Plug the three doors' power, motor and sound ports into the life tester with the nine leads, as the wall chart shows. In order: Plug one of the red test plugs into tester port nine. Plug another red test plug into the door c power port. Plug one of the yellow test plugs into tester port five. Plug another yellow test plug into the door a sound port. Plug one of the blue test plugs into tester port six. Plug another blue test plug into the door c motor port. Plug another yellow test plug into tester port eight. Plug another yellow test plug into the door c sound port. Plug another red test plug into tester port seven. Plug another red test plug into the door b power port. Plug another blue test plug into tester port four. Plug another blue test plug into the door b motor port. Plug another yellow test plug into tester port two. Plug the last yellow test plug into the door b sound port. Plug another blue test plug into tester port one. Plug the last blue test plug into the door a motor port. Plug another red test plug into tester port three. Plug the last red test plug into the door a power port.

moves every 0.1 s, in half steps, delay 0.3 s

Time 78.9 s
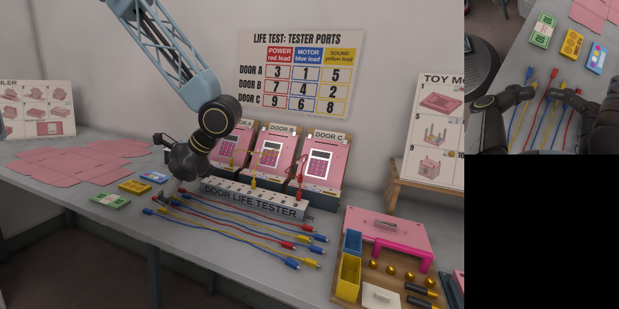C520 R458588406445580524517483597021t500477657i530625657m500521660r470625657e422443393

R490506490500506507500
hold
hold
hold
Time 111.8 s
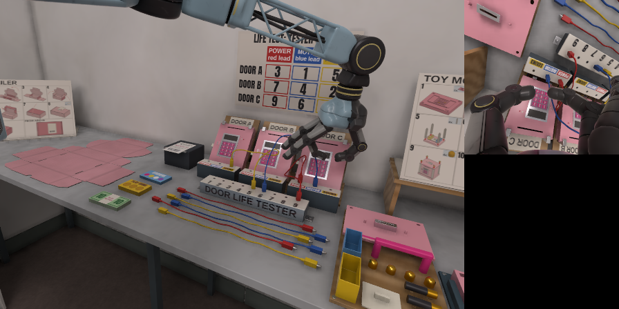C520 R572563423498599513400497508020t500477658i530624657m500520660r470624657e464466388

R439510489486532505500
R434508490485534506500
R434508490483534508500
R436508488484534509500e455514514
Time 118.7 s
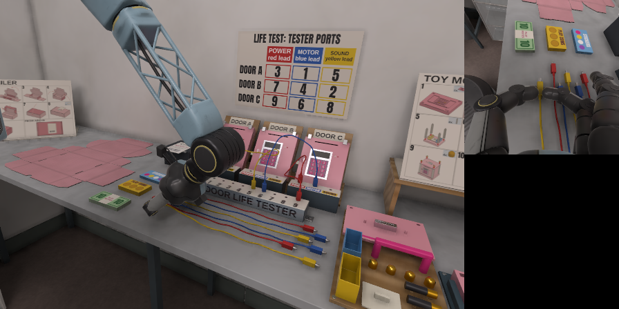C520 R460592404446571546553487584005t500482658i530598675m500511659r470602674e427452395

R499498498t500512493m500482489e550464480
Rt500513492m500480487r500502498e549466478
Rt500515491i500500499m500478485e550468477
Re547470477
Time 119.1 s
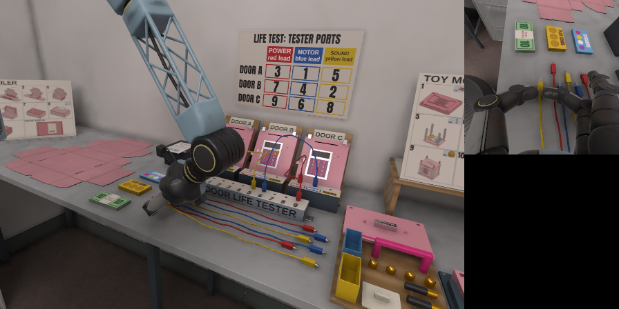C520 R459592404446571546553487584005t500483658i530595677m500511659r470606672e438444391

Rm500478486e547472477
Rt500514492i500499500m500479487e545474476
R494494499499496498500t500511494m500483490r500505497e536470475
R480490497498492497500i500499501m500484491e510470483
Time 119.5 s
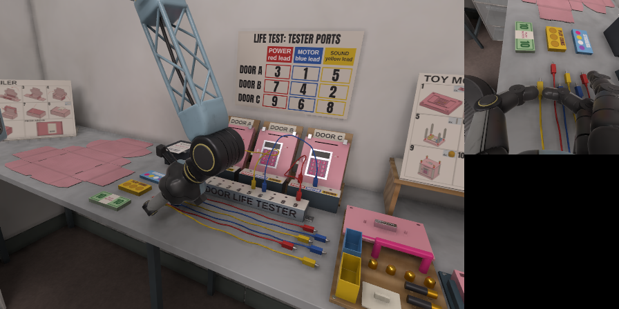C520 R459592404446571546553487584005t500483658i530594676m500511659r470602674e448438386

R459482499496484491500t500508495i500499501m500487493e468466494
R438476497493476488500t500507496m500488494e428454502
R425470497491470484500t500508496i500501500m500487493r500503498e406448499
R424466495491468482500t500510494m500485491e397444493
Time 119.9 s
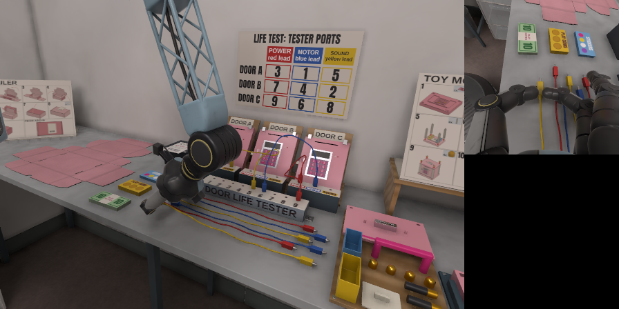C520 R455590404446573541548487587005t500483658i530593677m500511660r470604673e450431383

R429466496493466480500t500512493m500482489r500503498e398446487
R433466498493466480500t500513492m500480487e401450482
R438472497493466480500t500514491m500478485e407456480
R443476498495466481500t500516490m500476483e411462479
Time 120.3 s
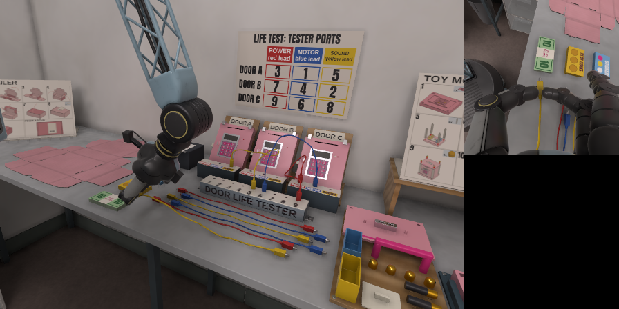C520 R440583403448582525525487596005t500483658i530595677m500511660r470605672e430420382

R452484499498466481500e418472482
R457488500500466480500
R463492498500466480500t500514492i500499500m500478486
R469492499501468479500t500512493m500481488
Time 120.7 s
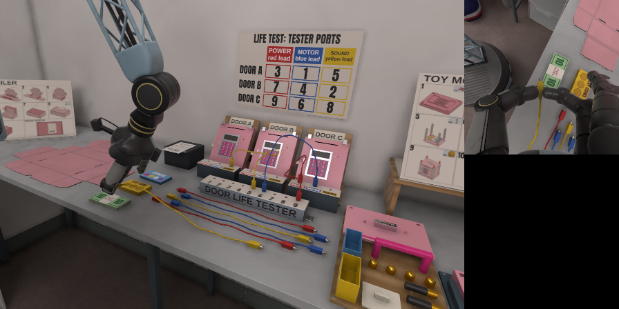C520 R428578402456589510499488599005t500483658i530595677m500511660r470605672e411412377

R477492500504468479500t500511493i500499500m500483489
R482492499504466479500t500512493m500481488
R487492500505466481500t500514492i500501500m500479486
R494492502507468482500t500515491m500477485
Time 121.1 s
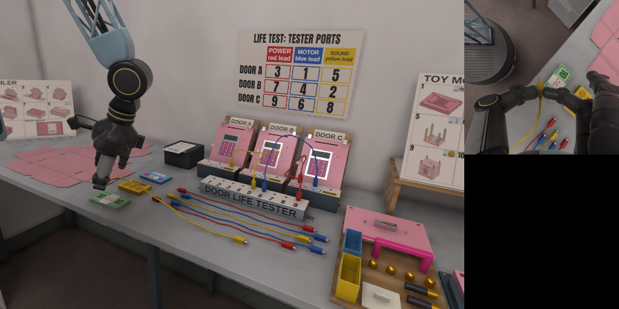C520 R422577402468595502473489596005t500483658i530593677m500511660r470605672e397408373

R503492500508468481500t500516490m500476483
R507492500510466480500
R513492500511466482500
R520492503511468484500
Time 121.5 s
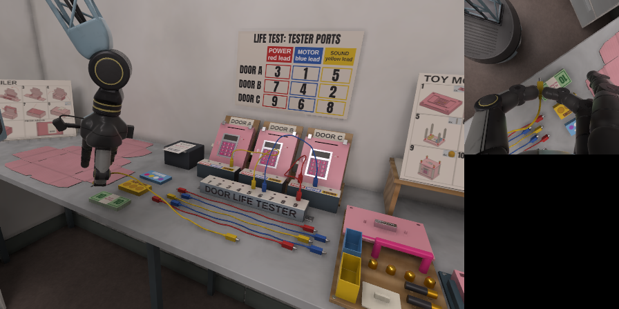C520 R420575403479598500451489587005t500483658i530594677m500511660r470605672e391405370

R527492502512468486500
R531492501515466486500e517482490
R537492502515468486500e524484492
R541494504515470486500e541482494
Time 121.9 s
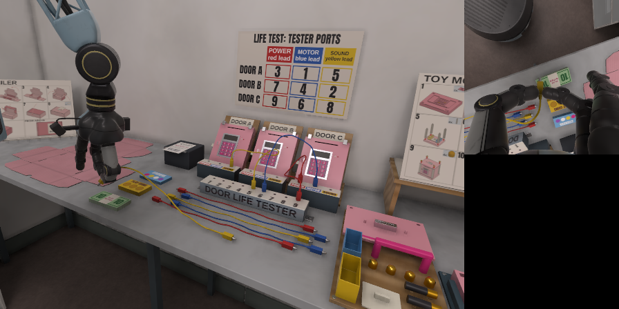C520 R425574403492600506428491569005t500483658i530594677m500511660r470605672e389401366

R545494503514472489500e546484495
R545492503514474492500e529494498
R544494502512476493500e499506506
R548496504515474494500t500514491m500478485e478520514
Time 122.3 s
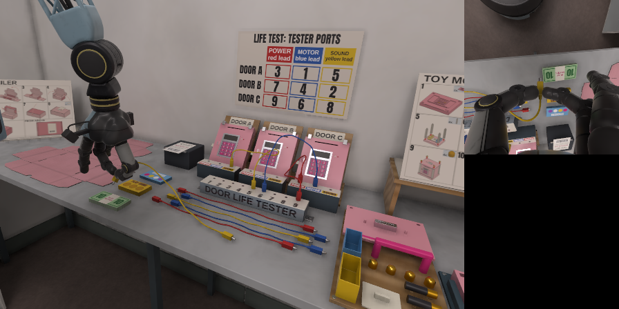C520 R433572404499599515413491549005t500483658i530594677m500511660r470605672e397397364

R560494507518470494500t500513492i500499500m500480487e484528522
R574492509520468493500m500479486e518522524
R584492509521468494500t500515491m500477484e545520526
R592494508522468496500t500516490i500501500m500476483e556526530
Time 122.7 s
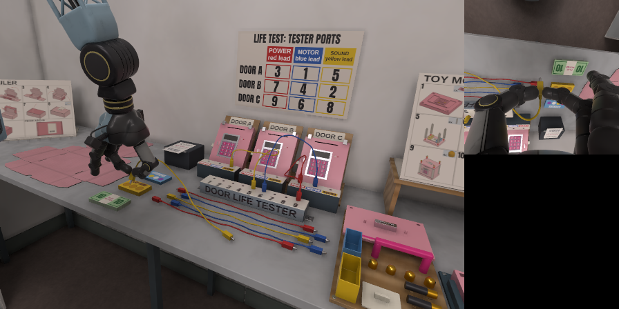C520 R444571405499597525405491530005t500483658i530594677m500511660r470605672e395401367

R594494509520466497500e567532532
R600492509520466497500e581534531
R604492509520468500500e595536529
R607494509520470500500e604538524
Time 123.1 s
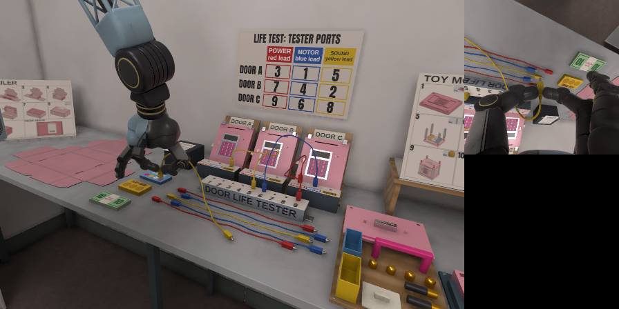C520 R463569407494592538400492504005t500483658i530594677m500511660r470605672e407406373

R608494511520470503500e610540519
R610494509518472504500e612544513
R610494509518472504500e615544506
R608494511516474505500e613548500
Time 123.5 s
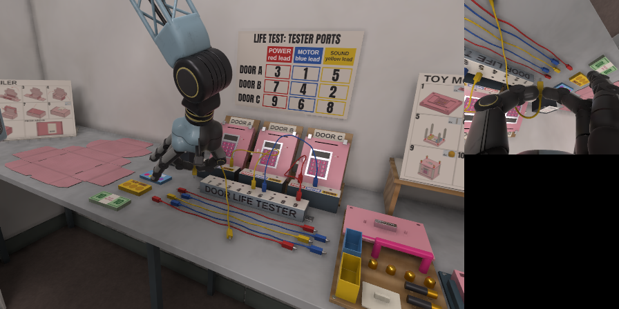C520 R485568410484586548402493480005t500483658i530594677m500511660r470605672e428414378

R610494512516474505500e612550495
R611496511515476506500t500514491m500477485e608556491
R611494511515476506500t500515491m500477484e608560486
R608496511515476506500t500516490m500476483
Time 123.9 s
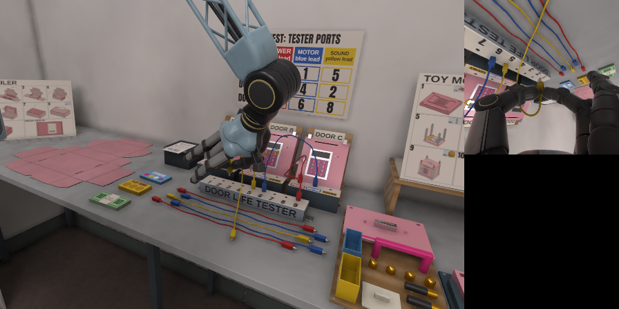C520 R508567412470580553409493459005t500483658i530594677m500511660r470605672e452424378

R608496511514478505500t500514491m500477485
R600504509512482506500t500515491m500477484
R584518509509484506500t500516490m500476483
R558538506508490504500
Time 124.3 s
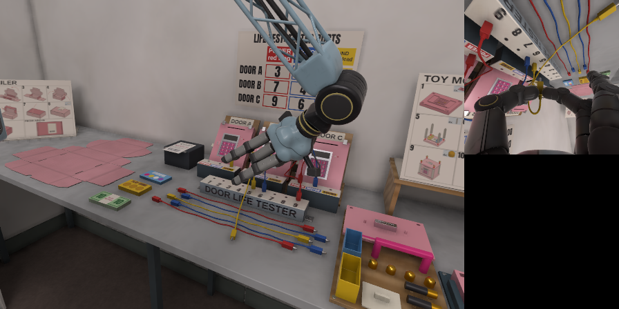C520 R532566414457573553418493443005t500483658i530594677m500511660r470605672e475438374

R531556504506496501500
R511558502503500500500
R502546503
R500528500t500515491m500477486
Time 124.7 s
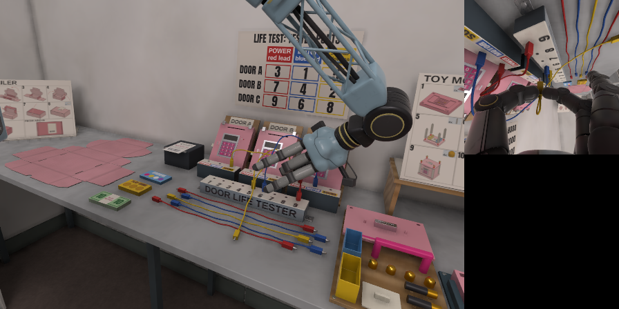C520 R545573415449569552424493435005t500483658i530594677m500511660r470605672e489453370

R499512498t500513492i500499500m500481488
Rt500514491m500478486
R500502500t500516490m500476484
Rt500517490i500501499m500475484
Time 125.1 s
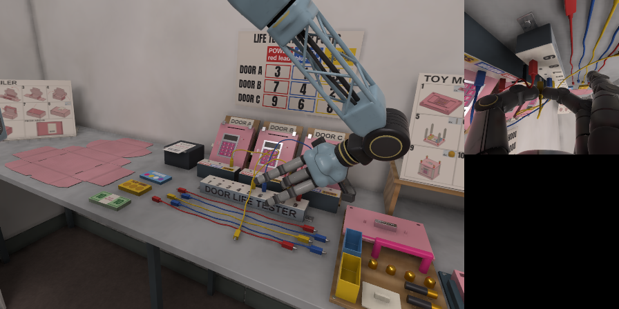C520 R545580415449569552424493435005t500483658i530594677m500511660r470605672e491458369

hold
Rm500475483
hold
hold
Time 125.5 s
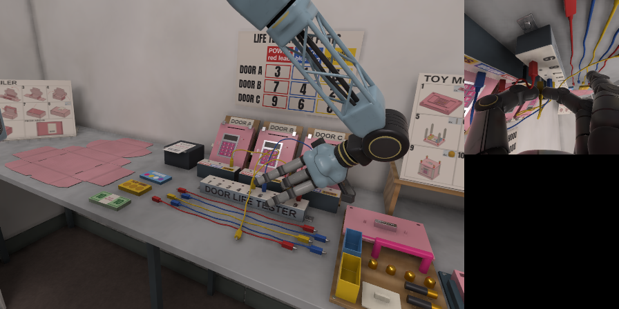C520 R545580415450569552424493436004t500483659i530594676m500511660r470605672e491458370

Rm500476484
Rt500513492i500498501m500481488r500501499
Rt500510494i500496502m500486492
R499504498t500509495i500498501m500487493
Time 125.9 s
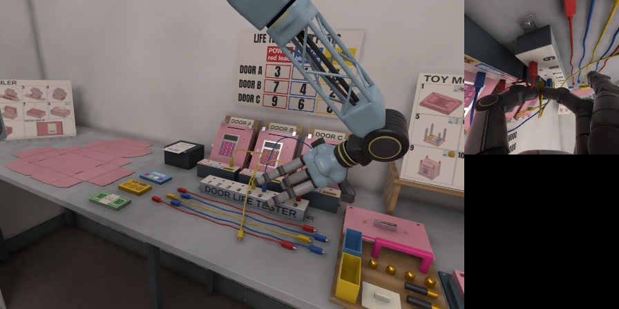C520 R545580415450569552424493436004t500483659i530594676m500511660r470605672e491458370

R497512500503500500500i500501500r500504497
R497520500m500486492r500506496
R499524498t500511493i500502499m500483490e502522503
R500522500t500513492m500481488
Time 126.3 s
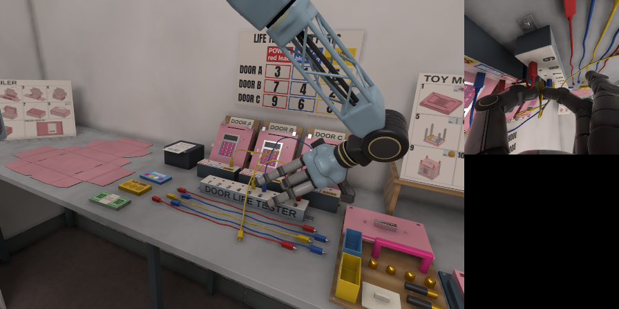C520 R545581415450568553424494435004t500483659i530592677m500511660r470601675e492458370

R500518500t500515491m500479486r500506496
R500512500t500516490m500477484
R500510500t500517489m500474482
Rm500474483
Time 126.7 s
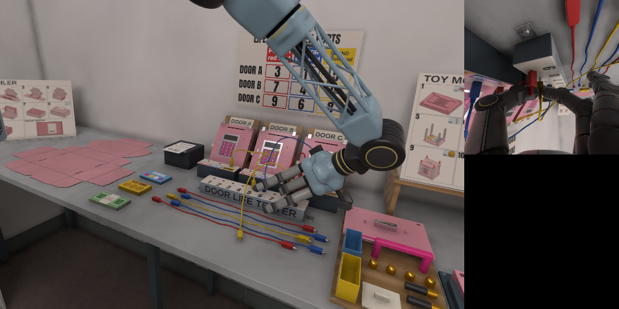C520 R544585416450568553424494435004t500483659i530594676m500511660r470602674e492462370

hold
hold
R500512500500488500500
R501518502500474500500
R502518503500468500500
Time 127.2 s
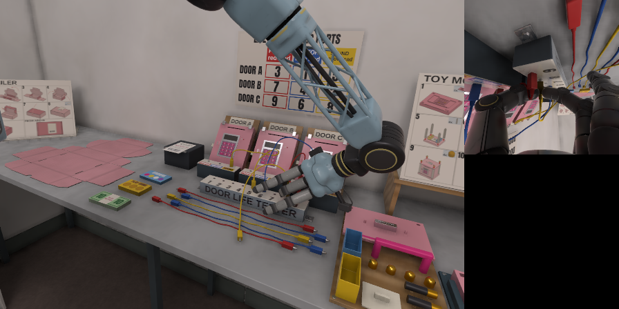C520 R545586416450568553424494435004t500483659i530594676m500511660r470602674e492462370

R501516502498472501500
R498514501498494501500
R497512500500518500500
R496514498500530500500
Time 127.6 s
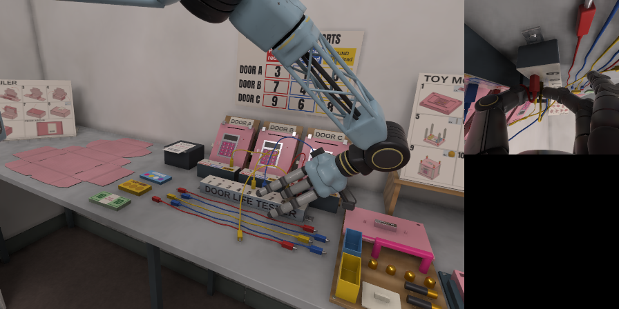C520 R545587415441568543437494423004t500483658i530594676m500511660r470602674e495470369

R496514498500532500500
R496514498498520501500
R499514498498508501500
R499510498
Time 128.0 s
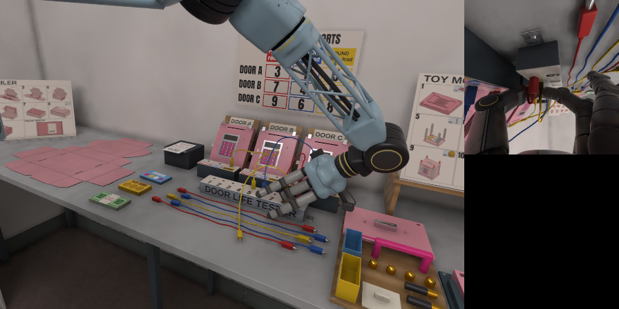C520 R545588416447568550428495431004t500483658i530594676m500511660r470602674e493465369

R499506498
hold
hold
R499502498
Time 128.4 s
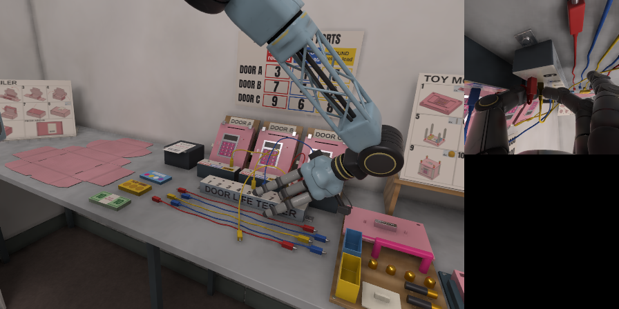C520 R545588416450568554424495435004t500483658i530594676m500511661r470602674e493463370

R499498498
hold
R500498500
hold
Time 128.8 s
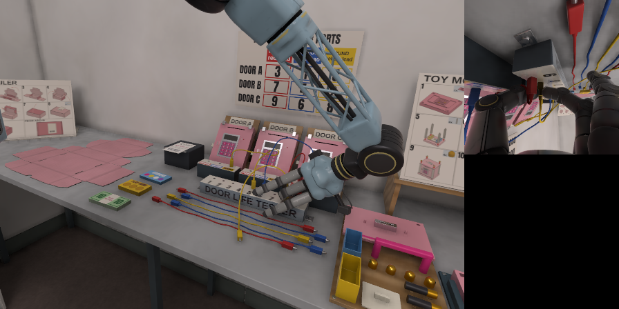C520 R545587415450568553424494435004t500483659i530594676m500511661r470602674e493463370

hold
hold
hold
R498496501
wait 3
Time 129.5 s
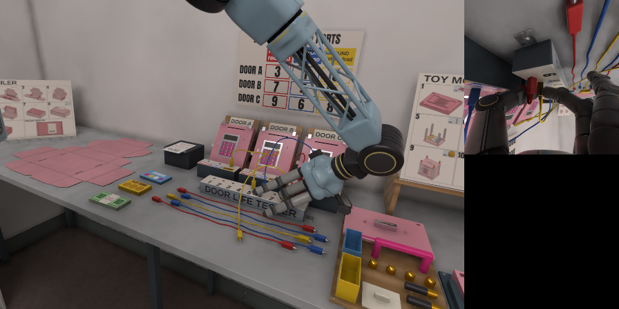C520 R545587416450568553424494436004t500483659i530594676m500511661r470602674e493463370

Rt500516490i500503499m500477483r500507495
Rt500507495i500514493m500489491
R500500500t500497499i500519489m500504497r500515489
Rt500494500i500521487m500510499r500521484
Rt500493500i500518487m500511500r500521484
R499500498t500494500i500512491m500508501
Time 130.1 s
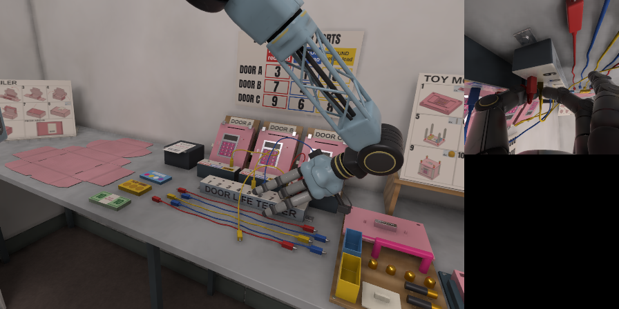C520 R544587416450568553424494436004t500483658i530602673m500511661r470603673e493463370

Rt500495500m500502501
Rr500503497
Rm500499500
hold
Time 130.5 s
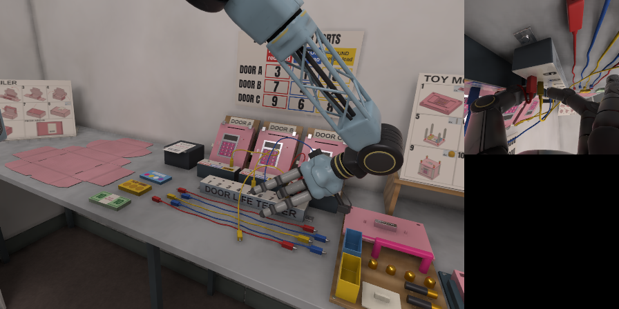C520 R544587416450568553424494436021t500477658i530623658m500521660r470623659e493463370

R500502500r500503497
Rt500500501r500504496
R502500499
R503496498t500501500
